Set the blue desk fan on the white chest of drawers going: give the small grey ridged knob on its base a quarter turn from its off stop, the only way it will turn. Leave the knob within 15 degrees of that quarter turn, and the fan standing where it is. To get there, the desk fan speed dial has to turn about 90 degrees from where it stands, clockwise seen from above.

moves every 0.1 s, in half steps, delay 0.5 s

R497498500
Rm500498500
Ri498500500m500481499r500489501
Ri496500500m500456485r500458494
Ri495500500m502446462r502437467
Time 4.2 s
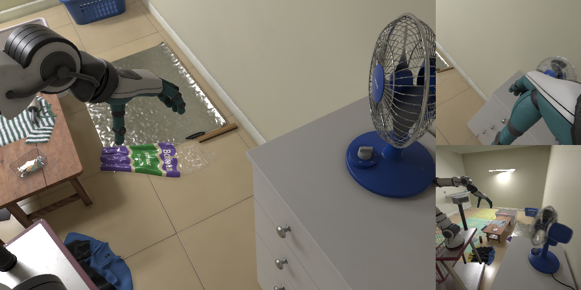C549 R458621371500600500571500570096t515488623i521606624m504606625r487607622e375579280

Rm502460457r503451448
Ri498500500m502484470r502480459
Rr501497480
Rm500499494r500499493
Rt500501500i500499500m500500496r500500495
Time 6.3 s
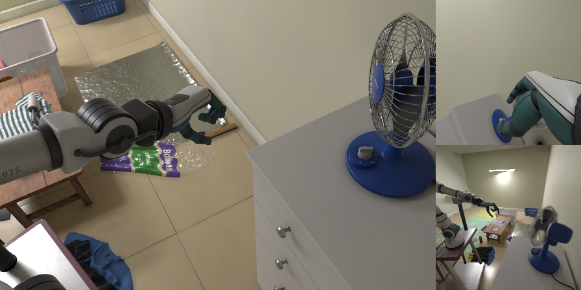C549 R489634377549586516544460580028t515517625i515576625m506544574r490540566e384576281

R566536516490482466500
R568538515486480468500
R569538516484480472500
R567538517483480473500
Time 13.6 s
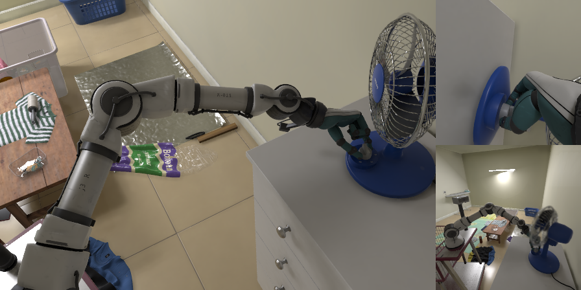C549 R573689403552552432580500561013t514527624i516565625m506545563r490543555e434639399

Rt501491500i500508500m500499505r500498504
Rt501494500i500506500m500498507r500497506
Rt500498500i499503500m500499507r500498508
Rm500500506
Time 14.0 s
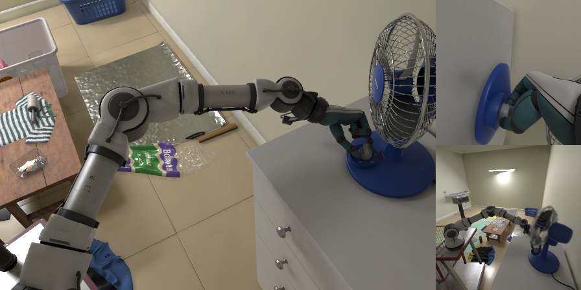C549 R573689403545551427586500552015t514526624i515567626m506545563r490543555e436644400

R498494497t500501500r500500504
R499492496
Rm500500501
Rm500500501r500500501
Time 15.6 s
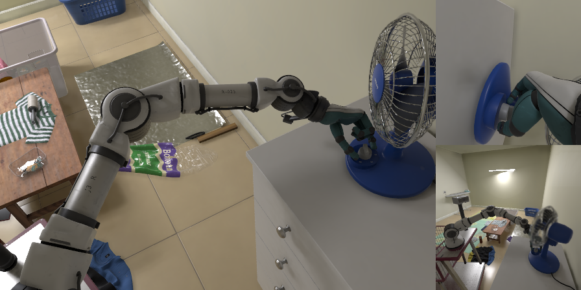C549 R573688404544551426586501551028t515517624i515577626m506543574r490540566e436644400

R431448528
R449460518
R467474509
R482484503
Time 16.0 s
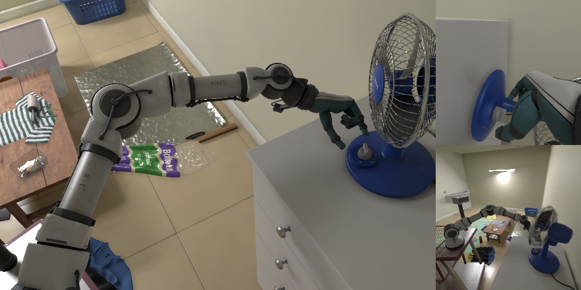C549 R566682410544551426586501551039t515509624i515584626m506543574r490540566e430642401

hold
hold
hold
hold
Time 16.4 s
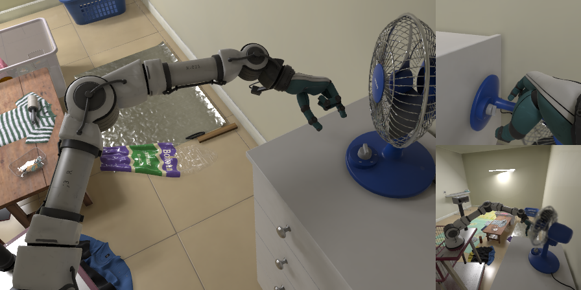C549 R553673416544551426586500551040t515509624i515584626m506543574r490540566e419636401

hold
R499498498
hold
hold
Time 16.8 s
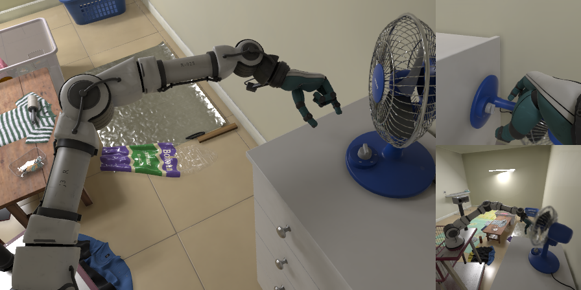C549 R551671417544551426586501551040t515509624i515584626m506543574r490540566e418635401

hold
hold
hold
hold
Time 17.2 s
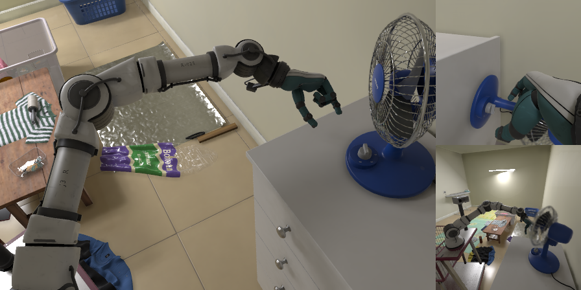C549 R551671417544551426586501551040t515509624i515584626m506543574r490540566e418635401

hold
hold
hold
hold
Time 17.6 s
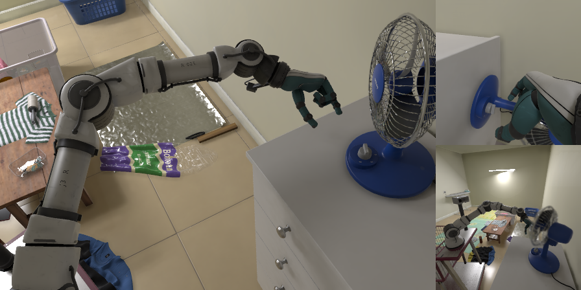C549 R551671417544551426586501551040t515509624i515584626m506543574r490540566e418635401

hold
hold
hold
hold
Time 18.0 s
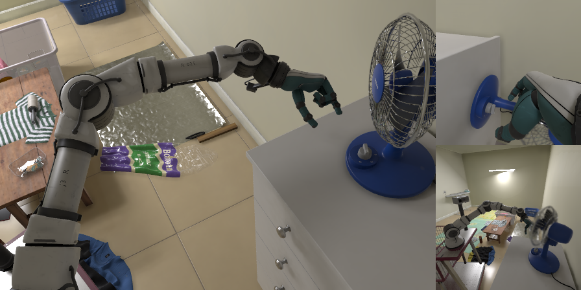C549 R551671417544551426586501551040t515509624i515584626m506543574r490540566e418635401

hold
hold
hold
hold
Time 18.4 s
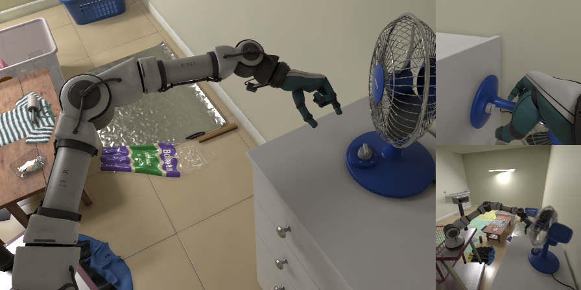C549 R551671417544551426586501551040t515509624i515584626m506543574r490540566e418635401

hold
hold
hold
hold
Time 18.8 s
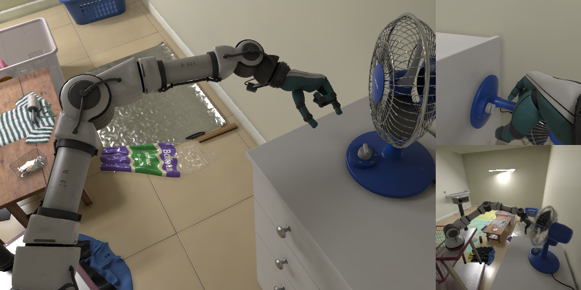C549 R551671417544551426586501551040t515509624i515584626m506543574r490540566e418635401

hold
hold
hold
hold
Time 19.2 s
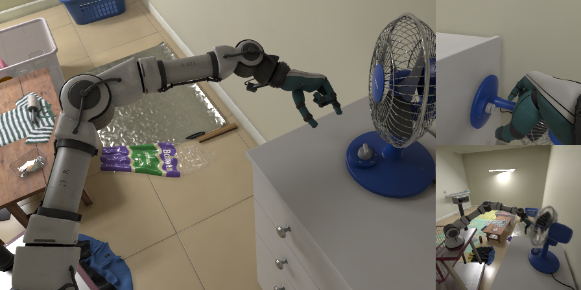C549 R551671417544551426586501551040t515509624i515584626m506543574r490540566e418635401

hold
hold
hold
hold
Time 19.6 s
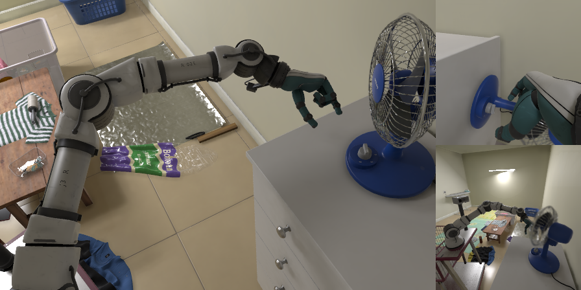C549 R551671417544551426586501551040t515509624i515584626m506543574r490540566e418635401

hold
hold
hold
hold
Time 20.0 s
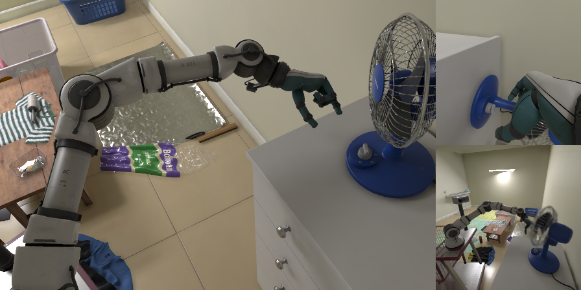C549 R551671417544551426586501551040t515509624i515584626m506543574r490540566e418635401

hold
hold
hold
hold
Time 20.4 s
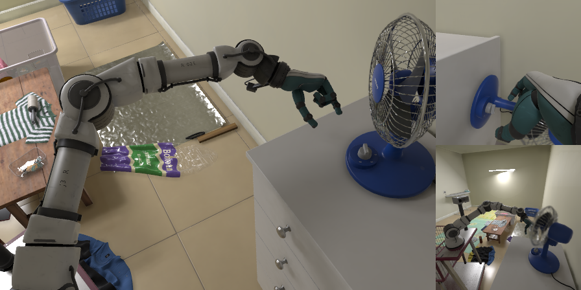C549 R551671417544551426586501551040t515509624i515584626m506543574r490540566e418635401

done
